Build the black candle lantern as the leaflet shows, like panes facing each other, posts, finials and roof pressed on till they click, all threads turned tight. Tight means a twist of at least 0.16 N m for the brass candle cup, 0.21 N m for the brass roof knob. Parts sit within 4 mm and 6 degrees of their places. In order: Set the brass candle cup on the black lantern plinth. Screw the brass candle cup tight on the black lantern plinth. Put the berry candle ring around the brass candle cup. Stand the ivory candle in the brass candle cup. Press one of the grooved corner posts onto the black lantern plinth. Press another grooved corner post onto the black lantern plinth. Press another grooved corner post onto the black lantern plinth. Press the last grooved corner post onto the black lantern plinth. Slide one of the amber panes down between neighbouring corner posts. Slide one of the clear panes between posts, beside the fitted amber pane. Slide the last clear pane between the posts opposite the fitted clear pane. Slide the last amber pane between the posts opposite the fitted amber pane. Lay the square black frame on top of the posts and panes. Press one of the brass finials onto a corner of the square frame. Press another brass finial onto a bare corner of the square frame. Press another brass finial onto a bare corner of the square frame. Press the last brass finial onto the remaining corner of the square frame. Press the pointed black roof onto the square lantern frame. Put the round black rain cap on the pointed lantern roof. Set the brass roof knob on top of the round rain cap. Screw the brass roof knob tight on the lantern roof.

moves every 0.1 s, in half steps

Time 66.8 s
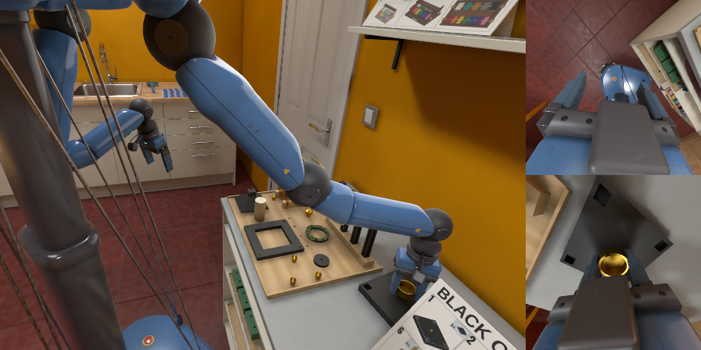C529 R602655381500600500591500459048e525574380 L407629494511598518585500448094e360592417

R503500502502600501500
R503500502502602501500
R505500504500602500500
R505500504500602500500
R506500502501602498500
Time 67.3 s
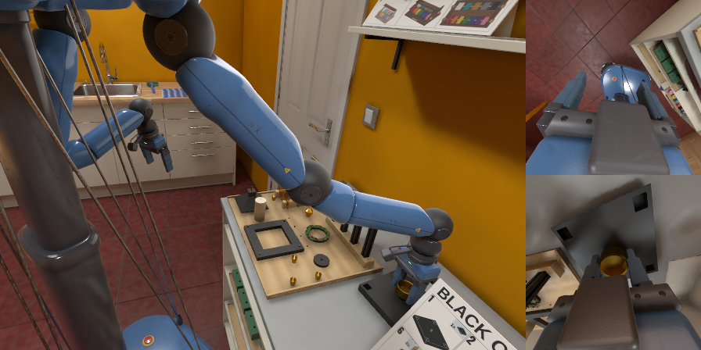C529 R601655381500600500527500404048e525573381 L407629494511598518585500448094e360592417

R506500502501602498500
R504500501501602498500
R504500501501602498500
R504500501501602498500
R504500501500602500500
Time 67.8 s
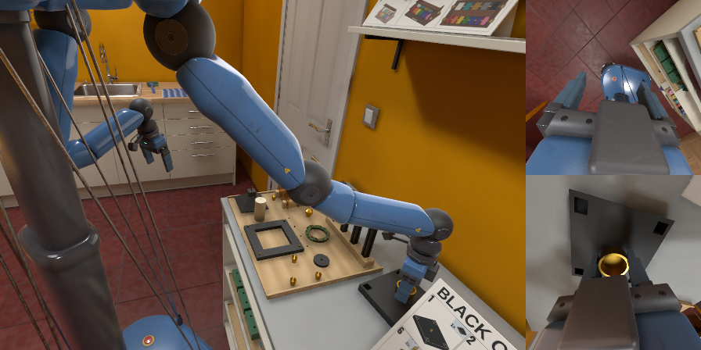C529 R601655381500600500428500430048e525574381 L407629494510598518585500448094e360592417

R504500501500602500500
R504500501501602498500
R503500500500602500500
R503500500500602500500
R503500500500600500500
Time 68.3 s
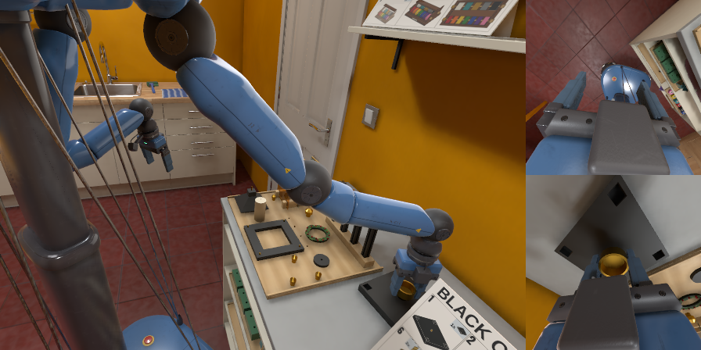C529 R602655381500600500402500520048e525574380 L407629494510598518585500448094e360592417

R503500500500602500500
R501500498500602500500
R501500498500602500500
R501500498500602500500
R500500500500578500500
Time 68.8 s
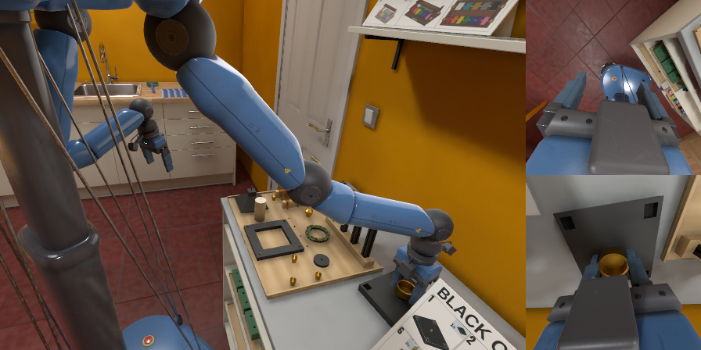C529 R602655381500600500462500593048e525574380 L407629494510598518585500448094e360592417

R500500500500536500500
hold
hold
R500500500500500500510
R500500500500500500509
